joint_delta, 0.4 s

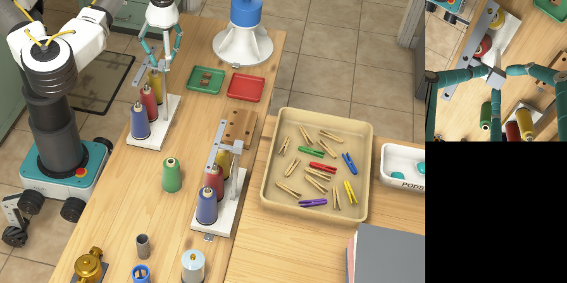R joints 80 44 -78 128 89 -98 85, 455 -117 241, -3 0 -100, 100 -4 -3, 31, tips 0 -20 200, 19 12 198, -20 11 198. Torso joints 463. Base. Camera 779 -1216 1214, -10 65 -75, 98 19 3

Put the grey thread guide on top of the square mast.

R505500504500508496501507t500495499i504501501m497502501 B500500500
